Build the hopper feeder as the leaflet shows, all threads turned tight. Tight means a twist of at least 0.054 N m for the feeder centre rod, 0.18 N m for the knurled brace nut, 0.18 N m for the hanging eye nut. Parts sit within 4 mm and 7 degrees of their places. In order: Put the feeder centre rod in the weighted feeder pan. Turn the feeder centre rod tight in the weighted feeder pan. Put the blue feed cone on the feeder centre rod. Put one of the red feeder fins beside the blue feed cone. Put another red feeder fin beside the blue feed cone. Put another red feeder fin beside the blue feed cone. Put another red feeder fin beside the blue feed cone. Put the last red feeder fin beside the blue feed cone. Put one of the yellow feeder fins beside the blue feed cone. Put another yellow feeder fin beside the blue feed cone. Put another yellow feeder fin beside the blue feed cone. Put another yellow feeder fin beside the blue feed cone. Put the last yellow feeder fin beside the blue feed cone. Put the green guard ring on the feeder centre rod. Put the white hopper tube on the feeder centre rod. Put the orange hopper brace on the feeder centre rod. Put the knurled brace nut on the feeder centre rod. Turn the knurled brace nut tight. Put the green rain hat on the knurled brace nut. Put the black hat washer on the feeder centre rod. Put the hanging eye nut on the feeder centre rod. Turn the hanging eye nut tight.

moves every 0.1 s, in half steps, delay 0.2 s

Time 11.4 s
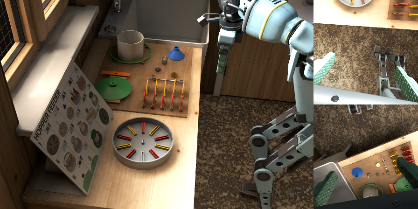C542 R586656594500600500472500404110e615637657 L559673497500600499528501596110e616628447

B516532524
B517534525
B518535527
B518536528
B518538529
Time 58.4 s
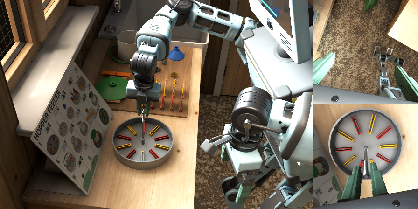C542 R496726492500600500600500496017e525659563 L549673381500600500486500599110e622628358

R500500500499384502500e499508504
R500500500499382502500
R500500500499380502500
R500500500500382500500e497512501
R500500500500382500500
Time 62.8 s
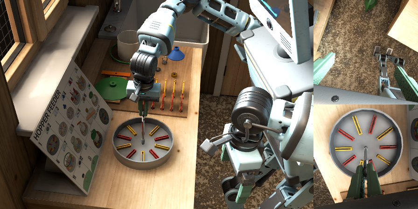C542 R496727492500600500401500511006e531643555 L549673381500600500486501599110e622628358

hold
hold
hold
R500500500500476500500
R500500500500434500500e494514511
R500500500500404500500
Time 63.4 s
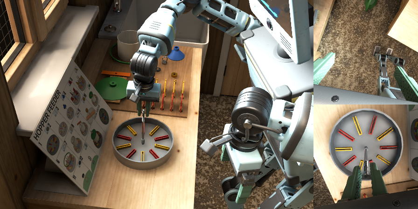C542 R496726491500600500401500511017e531643555 L549673381500600500486501599110e622628358

R498500499500394500500e491524514
R499502502500392500500
R500500500499392502500e492520510
R500498500499394502500
R500500500500394500500e495518509
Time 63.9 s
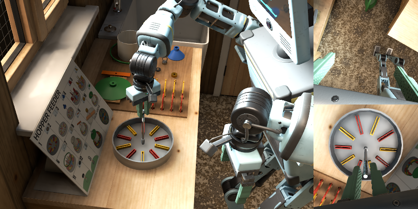C542 R496727491500600500424500435017e528648558 L549673381501600500486500599110e622629358

R499502502500416500483
R498500499500458500500
hold
hold
R500500500500522500500
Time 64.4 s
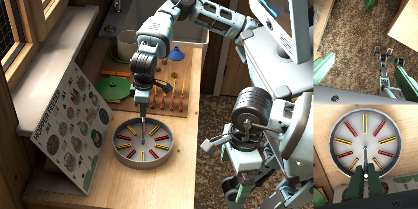C542 R496726491500600500492500400007e527652560 L549673381500600500486501599110e622628358

R500500500500562500500e504486495
R500500500500592500500
R503500499500600500500e510476491
R501500498500600500500
R500500500500600500500
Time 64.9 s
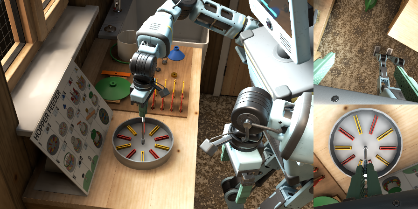C542 R496726492500600500454500411007e528650559 L549673381500600500486501599110e622628358

R500500500500602500500e508480490
R500500500498602499500
R500500500500578500500e508480488
R500500500500538500500
hold
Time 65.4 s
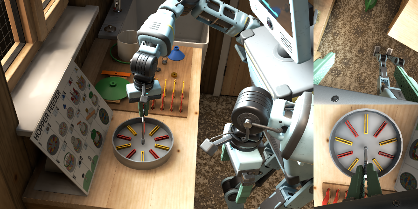C542 R496726491500600500401500484007e530645556 L549672381500600500486501599110e622628358

hold
R500500500500500500511
hold
hold
hold
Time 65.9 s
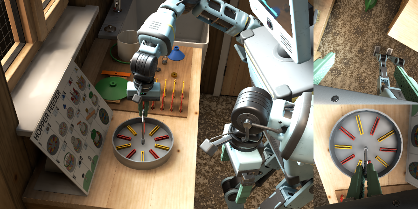C542 R496726491500600500400500501013e530643555 L549673381500600500486501599110e622628358

R500498500
R500478500
R499460508498496499511
R499460542492470499500
R500474580486440497524
R500492608483420494500e514552633
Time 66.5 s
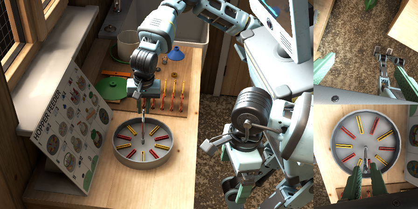C542 R496722492500600500400500500018e531642556 L549673381500600500486500599110e622628358

R503508617480412491508e512594639
R507518623481408487500e517620624 Le498502499
R510516626484408486500e524616599
R514518627488408485500e527590570
R521520625491408482500
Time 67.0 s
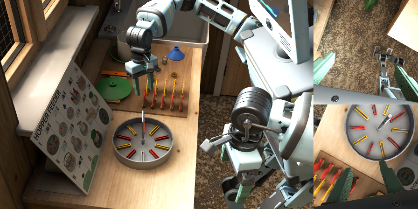C542 R497721519512598487424501435050e535659589 L549673381500600500486500599110e622629358

R525516627494406479500
R527516632498404476500
R532518637504402476500e521496524
R534518638508400477500e529472527
R536514637511400479500e537456529
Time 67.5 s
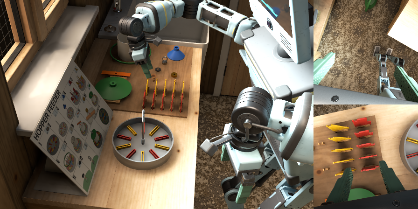C542 R502725554537593500501500400050e542674603 L549673381500600500486500599110e622629358

R538514637515400480500e548470539
R540514638518400483500e564494553
R541516636522402486500
R539514629522406491500
R536514618523410495500
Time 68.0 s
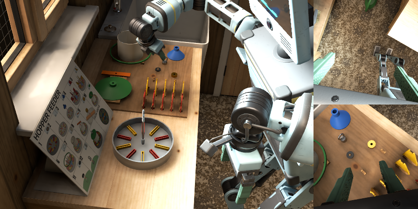C542 R512729592534583545580500440050e554669614 L549673381500600500486500599110e622629358

R536514605522414499500
R536514594518422502500
R536512588518426504500e685558526 Le500500500
R536508582517432506500e684522505 Le500500500
R537504578518436508500
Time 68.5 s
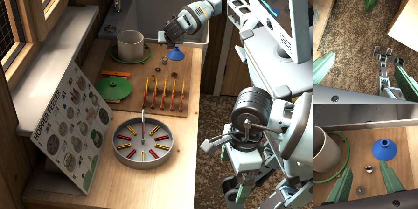C542 R523733622488571569599501516050e590684630 L549673381500600500486500599110e622629358

R536506569516440510500
R530520556512448508500
R523540546508458507500e594498466
R516552529504470506500e554508476
R508554513501484503500e523518489
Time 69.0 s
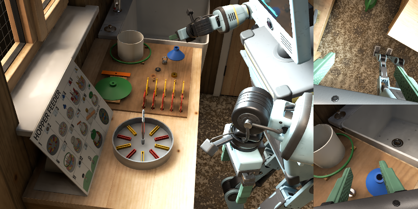C542 R532736642447560560575500566050e634685626 L550673381500600500486500599110e622629358

R503538503e501514498
R500518500
hold
hold
R500504500
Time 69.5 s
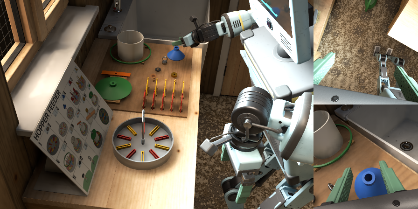C542 R534747646437558553564500577050e641688623 L549673381500600500486500599110e622629358

R497518501
R497532501
R498538499
R498536499499500502460e494522500
R500522500499500502460e499518497
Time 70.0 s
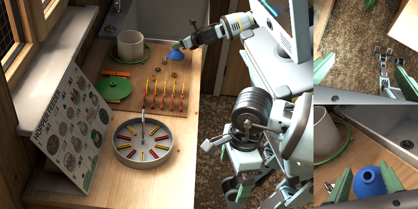C542 R534751646438558553565500576050e639689624 L549673381500600500486501599110e622629358

R500508500500500500460e501510498
R500500500501500498467
R500500500
hold
R500496500
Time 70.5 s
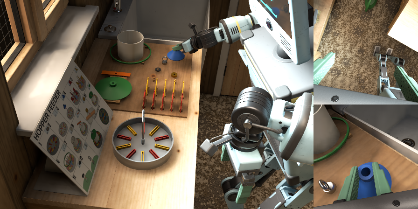C542 R534755646437557553564500576025e638693624 L549673381500600500486500599110e622629358

R500478500
R499452497
R489424488500498500500e508468501
R475410475500496500500e496468505
R446422448500490500500e465476518
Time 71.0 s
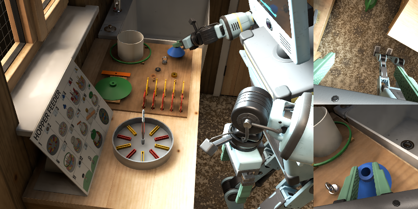C542 R533748645438558553564500577025e639689624 L549673381500600500486501599110e622629358

R417444419500486500500e425492530
R403458406500484500500e403500533
R402464402499482502500e390498526
R409464395499480502500e390494520
R415460389500480500500e383494509
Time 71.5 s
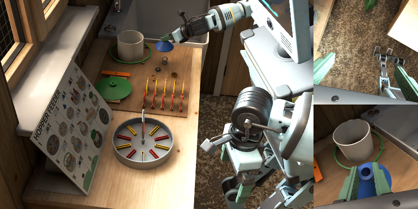C542 R515731627432558545555500583025e626685629 L549673381501600499486501599110e622628358

R423462385500480500500
R428464381500480500500
R435458379501480503500
R445460376500480500500
R455460371500480500500
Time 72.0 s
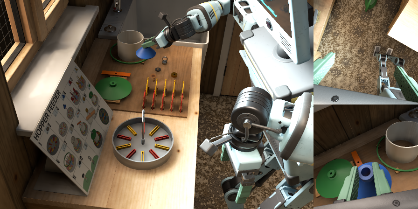C542 R493721596425557532539500592025e595682631 L549673381500600499486501599110e622629358

R462458367500480500500e391472459
R469458365500478500500e395466448
R478458364500478500500e403468444
R490462361500478500500e408468435
R500464363500480500500
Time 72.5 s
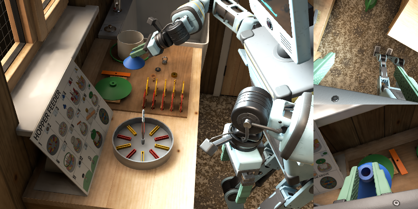C542 R483710560420557517521500598025e565676621 L549673381500600499486501599110e622629358

R511470362500480500500
R522484360500480500500
R530490360499480502500e428476406
R535496364498480499500
R538498367498482499500
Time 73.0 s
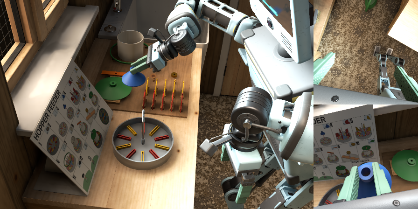C542 R485702522418557502502500600025e541669601 L549673381501600499486501599110e622628358

R537500377500484500500
R527516412500488500500
R515526448500492500500
R504520480
hold
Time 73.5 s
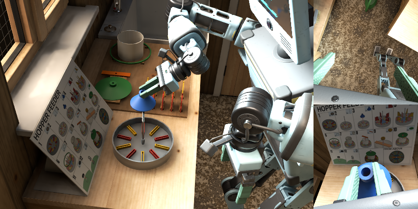C542 R494704492419557490488500599025e527665575 L549673380500600500486501599110e622629358

hold
R500500500
R501502498
R501512498
R498524499
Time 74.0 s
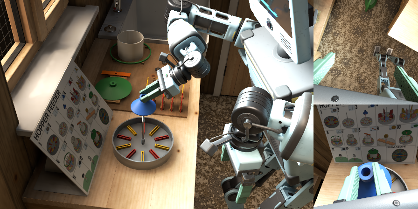C542 R494706491419557489487500599025e526667573 L549673381500600500486501599110e622629358

R498532499
R498538499
R500546500e497520497
R500558500e496526494
R500572500
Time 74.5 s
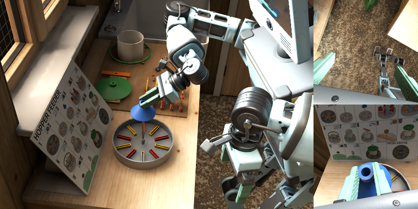C542 R494714491419557490487500599025e525671572 L549673381500600500486501599110e622629358

R500586500
R500588500
R500588500
R500574500
R500558500
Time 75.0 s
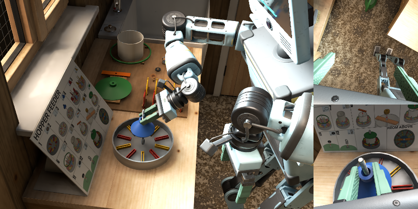C542 R494735491419557489487500599025e524682570 L549673381500600500486501599110e622629358

R502532501
hold
hold
hold
R500500500
R500502500
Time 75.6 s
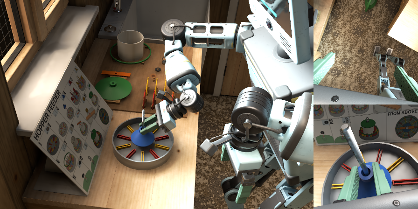C542 R494745491419557489487500599025e524690569 L549673381500600500486501599110e622629358

R500506500
R500510500
R500510500
R500510500
R500512500
R500512500
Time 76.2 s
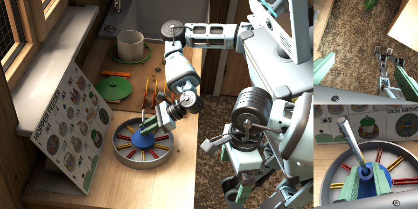C542 R494747491419557489487500599025e524691569 L549673381500600500486501599110e622629358

R500512500
R500512500
R500510500
R500510500e499498496
R500512500
